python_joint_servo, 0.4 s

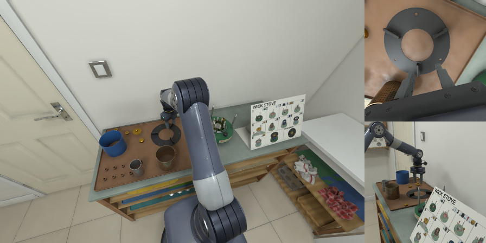R joints -5 51 66 -1 64 -30, 607 44 124, -1 -1 -100, 58 -81 0, 47. Torso joints 519. Base. Head -16 45. Camera 20 132 747, 68 -19 -71, -27 -96 0
arm.servo_j([-0.084, 0.891, 1.151, -0.010, 1.113, -0.531])
arm.gripper.move(0.047)
torso.move(0.519)
base.move(0.000, 0.000, 0.000)
head.move(-0.274, 0.790)

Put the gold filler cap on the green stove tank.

arm.servo_j([-0.255, 0.972, 1.056, 0.001, 1.122, -0.644])
